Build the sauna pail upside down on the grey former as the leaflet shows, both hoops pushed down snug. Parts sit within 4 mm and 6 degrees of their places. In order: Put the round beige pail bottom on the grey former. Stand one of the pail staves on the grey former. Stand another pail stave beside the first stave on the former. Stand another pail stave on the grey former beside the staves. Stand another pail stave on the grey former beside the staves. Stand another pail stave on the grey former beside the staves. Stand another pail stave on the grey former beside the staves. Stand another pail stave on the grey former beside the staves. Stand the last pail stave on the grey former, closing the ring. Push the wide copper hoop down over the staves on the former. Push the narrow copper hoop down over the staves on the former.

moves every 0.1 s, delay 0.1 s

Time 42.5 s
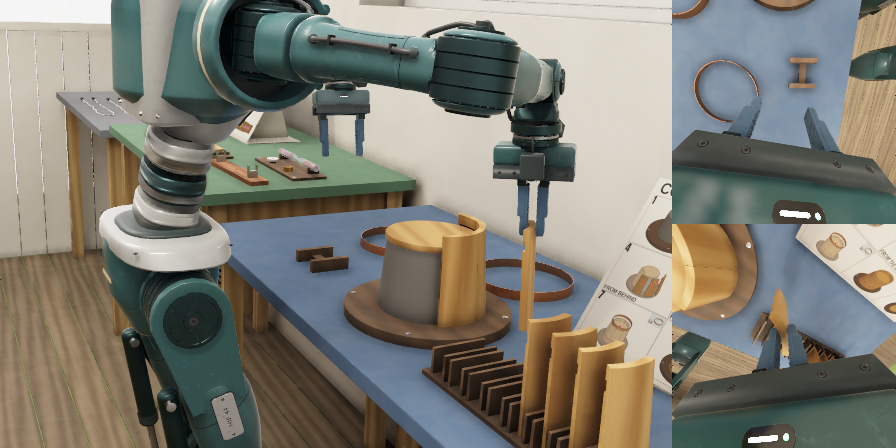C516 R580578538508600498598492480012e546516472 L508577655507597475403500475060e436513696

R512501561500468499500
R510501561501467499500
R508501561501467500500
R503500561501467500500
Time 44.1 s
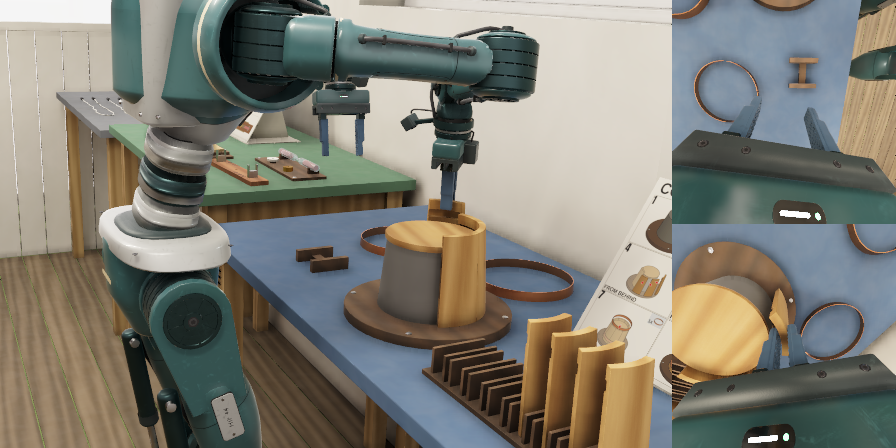C516 R557587600503600509531491595012e560518522 L508577655507597475403500475060e436513696

hold
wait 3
R499503495
R497506491499501500500
R497506489
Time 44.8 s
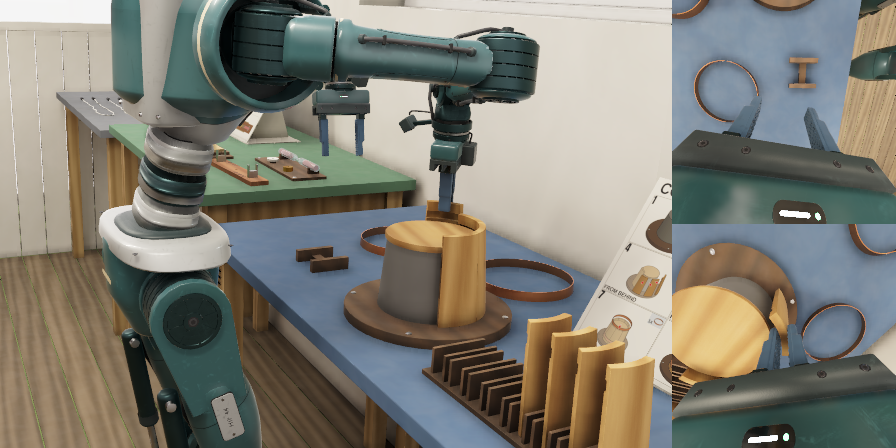C516 R556588599503600508531491595012e560519520 L508577655507597475403500475060e436513696

R498504491
R498504494
R499504497500501500511
hold
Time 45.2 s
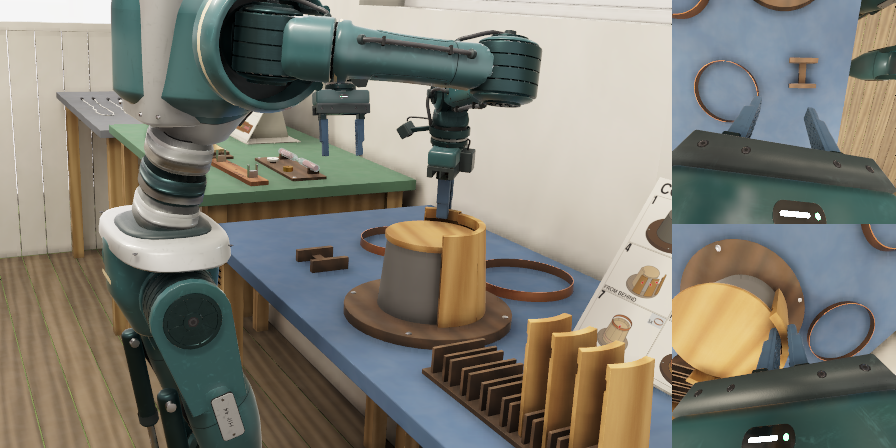C516 R555590596503600508532492594014e560520518 L508577655507597475403500475060e436513696

R500501499
hold
hold
hold
R500486500
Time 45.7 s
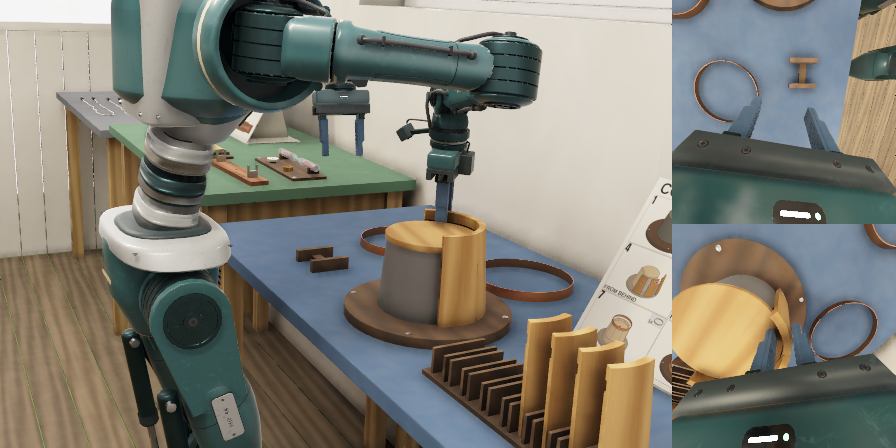C516 R555591596503600508533492594023e560520518 L508577655507597475403500475060e436513696

R501473496500502500504
R504472480500512500500e501482478
R508482461500523500500
R510492448500530501500
